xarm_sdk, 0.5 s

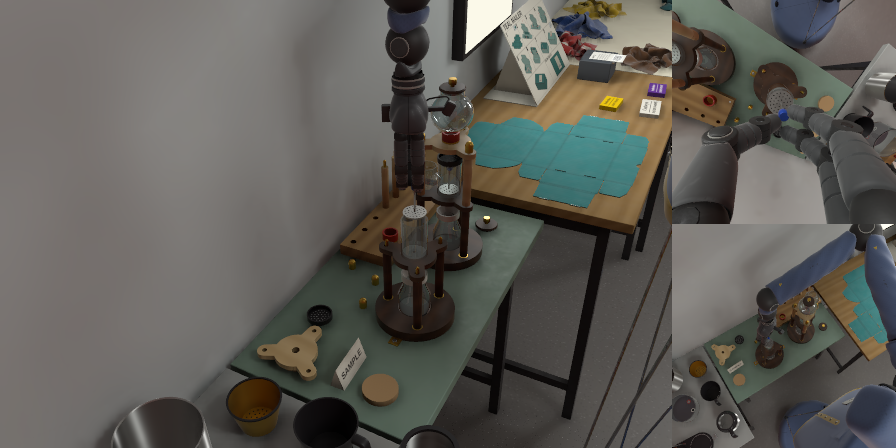R 611 14 309, -5 8 -100, -40 91 10, 1, tips 0 -15 176, 15 13 178, -15 5 176. Base. Camera 164 998 946, 44 -70 -56, -87 -50 -7
arm.set_servo_cartesian([610.6, 13.7, 308.8, 174.4, -0.9, -156.0])
arm.set_gripper_position(7)
arm.move_thumb(0.0, -14.6, 175.6)
arm.move_index(15.2, 13.0, 177.9)
arm.move_middle(-15.2, 5.4, 175.9)
base.move(0.0, 0.0, 0.0)

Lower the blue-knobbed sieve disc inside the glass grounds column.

arm.set_servo_cartesian([611.7, 14.1, 291.5, 172.7, -0.1, -156.3])
arm.set_gripper_position(0)
arm.move_thumb(0.0, -9.5, 173.7)
arm.move_index(15.2, 5.1, 175.1)
arm.move_middle(-15.2, 5.5, 175.8)
